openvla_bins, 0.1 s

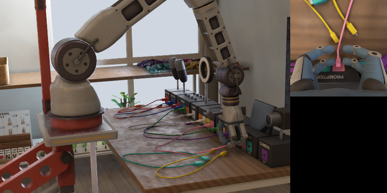R 303 171 1618, 7 97 21, -28 -18 94, 18, tips 18 -17 130, 18 17 131, -18 17 130, -18 -17 130. Base. Camera 527, -3 -98 -20

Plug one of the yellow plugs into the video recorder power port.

122 119 125 127 128 130 38 128 128 128 128 128 128 128 128 128 128 128 128 128 128 128
